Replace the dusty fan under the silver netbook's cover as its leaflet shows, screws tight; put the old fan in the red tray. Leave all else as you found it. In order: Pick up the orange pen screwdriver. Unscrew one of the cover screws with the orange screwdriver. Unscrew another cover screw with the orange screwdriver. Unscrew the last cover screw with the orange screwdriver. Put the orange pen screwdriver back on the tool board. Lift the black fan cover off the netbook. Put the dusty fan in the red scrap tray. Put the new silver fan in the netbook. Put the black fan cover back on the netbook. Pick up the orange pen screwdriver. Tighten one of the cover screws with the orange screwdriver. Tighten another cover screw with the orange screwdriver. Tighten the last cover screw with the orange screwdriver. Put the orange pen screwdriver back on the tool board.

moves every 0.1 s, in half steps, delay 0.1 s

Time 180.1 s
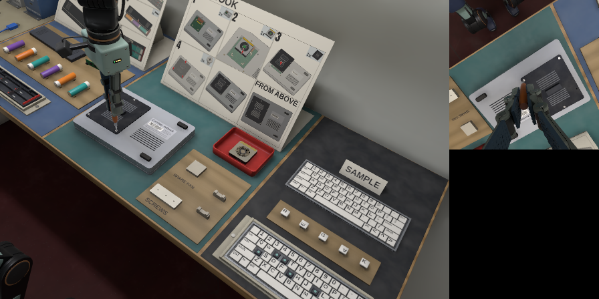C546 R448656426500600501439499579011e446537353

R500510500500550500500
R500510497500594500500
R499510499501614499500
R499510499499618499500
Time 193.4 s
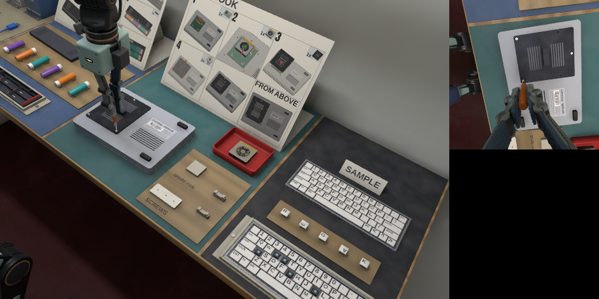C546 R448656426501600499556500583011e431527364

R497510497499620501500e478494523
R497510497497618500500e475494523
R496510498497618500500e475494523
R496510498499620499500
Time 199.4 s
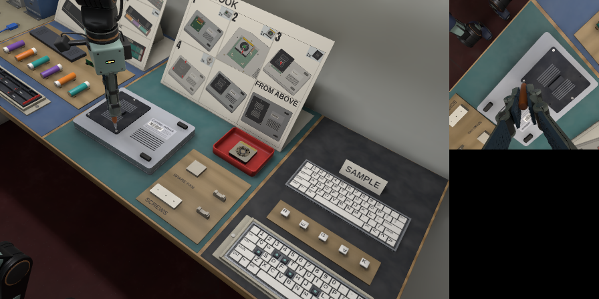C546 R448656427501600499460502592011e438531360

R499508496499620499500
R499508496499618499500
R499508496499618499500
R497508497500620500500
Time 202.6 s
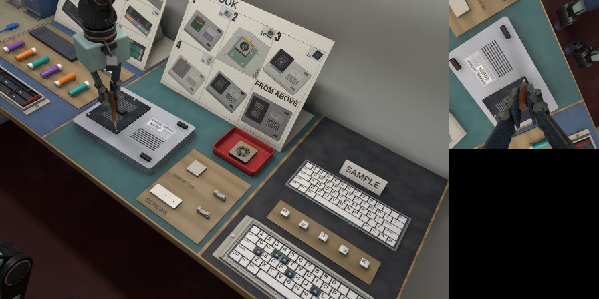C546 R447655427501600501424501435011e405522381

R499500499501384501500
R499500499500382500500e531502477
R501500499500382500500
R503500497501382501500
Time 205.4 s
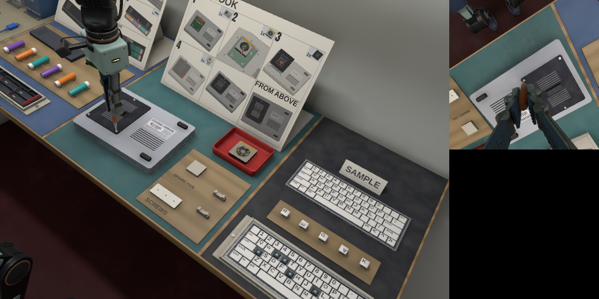C546 R448656427501600499439501579011e438531360

R500508497499594499500
R500508497499614499500
R500508497499618499500
R497508497500618500500
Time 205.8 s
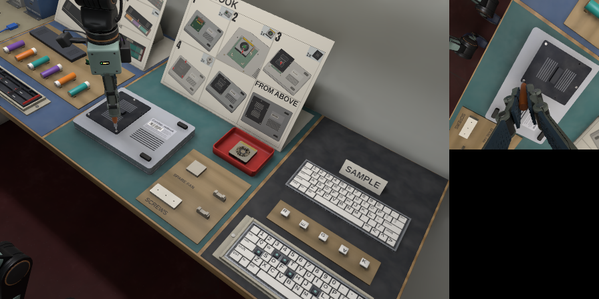C546 R448657426501600499481501598011e434529363

R497508497500618500500
R497508497499620499500
R499508499497620500500
R499508499499618501500
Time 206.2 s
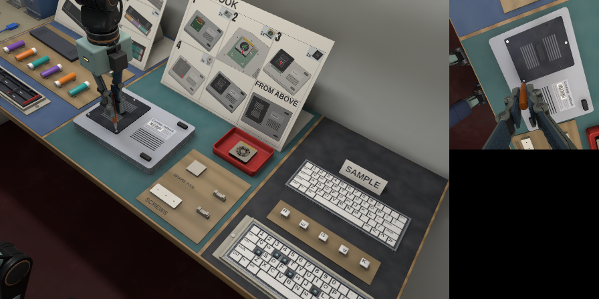C546 R448657426500600499573501568011e427525368

R497508497500618500500
R496508498499618499500
R496508498497620500500
R497508500497620500500
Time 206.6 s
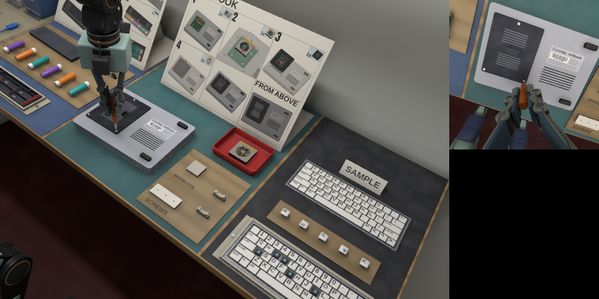C546 R448657426499600500599501487011e421524372

R497508500499620499500
R496508501499620499500e478500518
R496508501500618500500e480500516
R497508500500618500500
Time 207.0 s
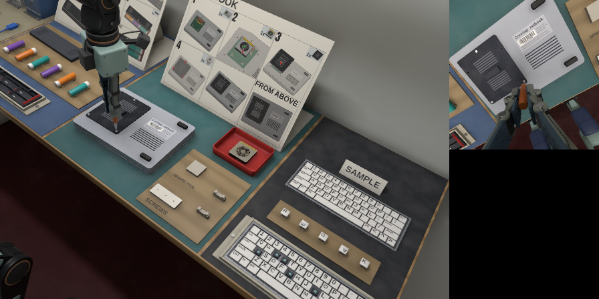C546 R447657426499600500551501414011e415523376

R497508503500620500500
R497508503500620500500
R497508503500620500500
R500508503500620500500
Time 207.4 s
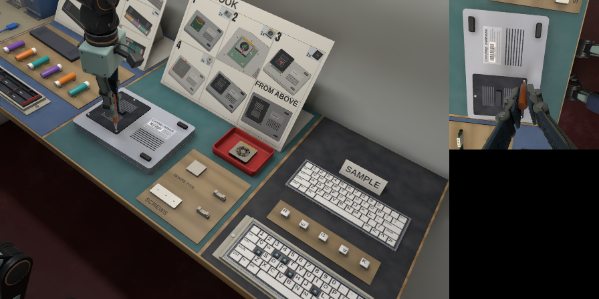C546 R447657426500600501465501406011e409522380

R500508503500618500500
R500508503500618500500
R500508503499620499500
R500508503499618499500
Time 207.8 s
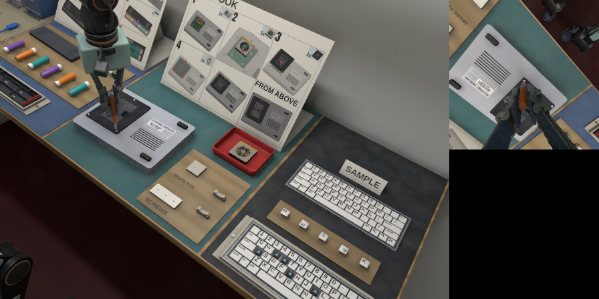C546 R448657426501600501405501469011e403523385

R501506501500610497500
R500496500501570499500
R500488500500518500500
R500488500500456500500
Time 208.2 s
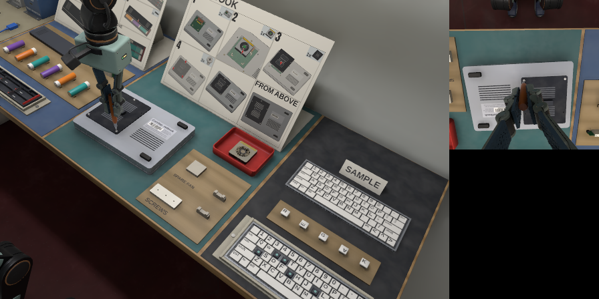C546 R448656427502600500408501540011e397524390

R497496500500408500500e525490474
R497500500501388501500
R499498499501386501500
R499500499501384501500
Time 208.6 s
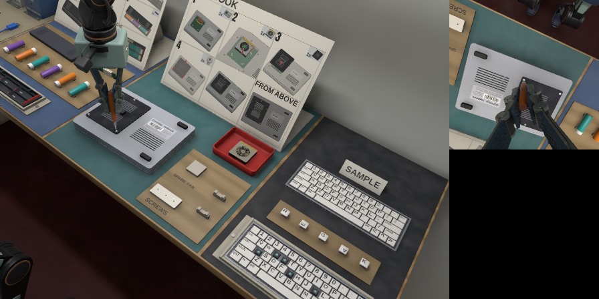C546 R448655427501600501401502486011e401522385

R497500500500384503500
R499500499500386503500
R501500499501386501500
R500500497501384501500
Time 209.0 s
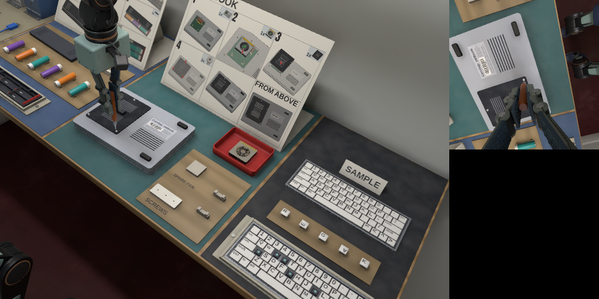C546 R447655426499600501448501415011e406522381

R500502497500384500500
R501502499500384500500
R500502500501384501500
R501500499501384501500
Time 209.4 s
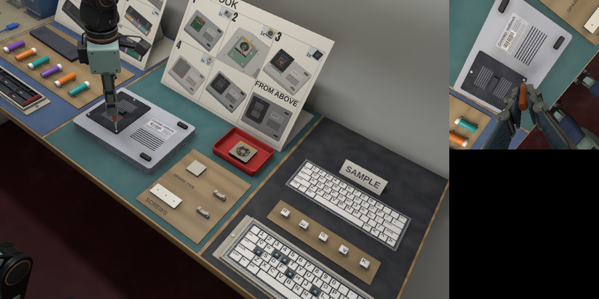C546 R447655426499600501523501403011e412522377

R501500499501386501500
R501500499500384500500e531506480
R501500499500392500500
R501500499500432500500
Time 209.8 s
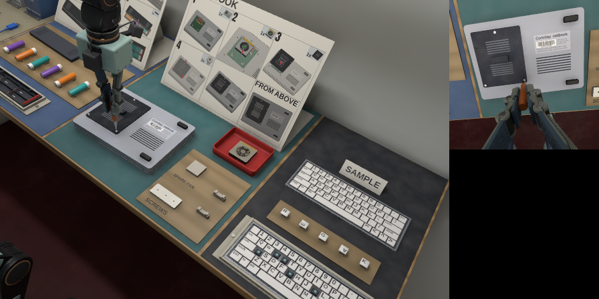C546 R447655426499600499594501465011e418523373

hold
hold
R500500500500500500500
hold
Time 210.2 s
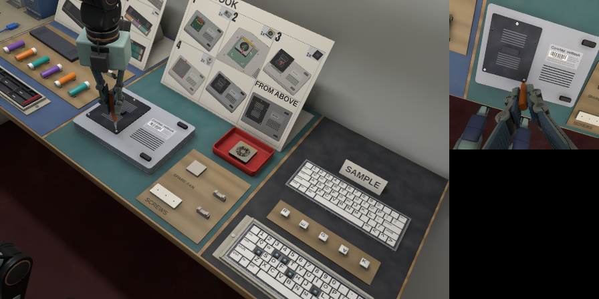C546 R448655426499600499600501495011e420523372

hold
R500504500
R500508500
R500510500
R500510500
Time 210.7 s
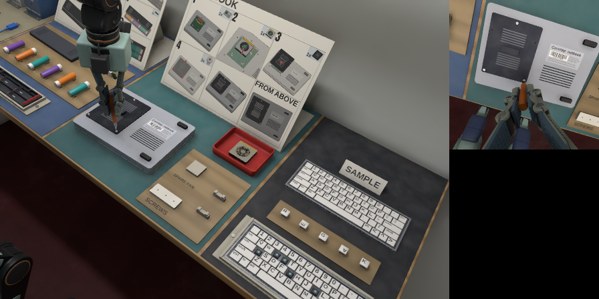C546 R448656426499600499600501495011e420523372

hold
hold
R500508500500548500500
R497508500500598500500
